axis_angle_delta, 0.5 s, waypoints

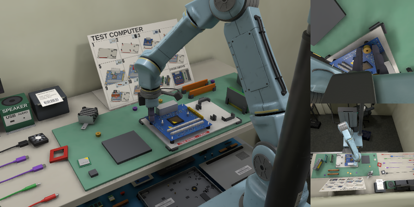R 504 96 52, 0 0 -100, 92 -40 0, 22. Base. Camera -257 564 625, 73 -46 -50, -55 -84 -2

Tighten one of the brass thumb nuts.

position: 0.2 -1.0 -0.1; rotation: 0.01 0.00 1.00 58.7
